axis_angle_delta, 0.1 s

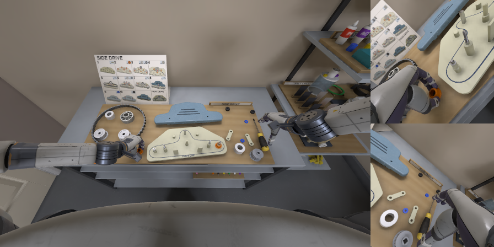R 448 -360 162, 0 0 -100, 100 0 0, 96, tips 15 -12 123, 21 106 124, 4 106 125, -13 107 122, -28 104 102. L 415 234 29, 0 -1 -100, -97 26 0, 18, tips 15 -29 124, 23 -61 125, 6 -63 125, -10 -40 59, -21 -39 54. Base. Head 0 54. Camera 123 0 675, 58 0 -81, 0 -100 0

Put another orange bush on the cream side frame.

left position: 0.0 -0.1 1.6; gripper: 0.4; thumb: 0.1 -1.2 -0.3; index: -0.1 0.4 -0.1; middle: 0.0 0.6 -0.2; ring: 0.0 -0.1 -0.2; little: 0.0 0.0 -0.1
base: 0.0 0.0 0.0
head: -0.1 0.0
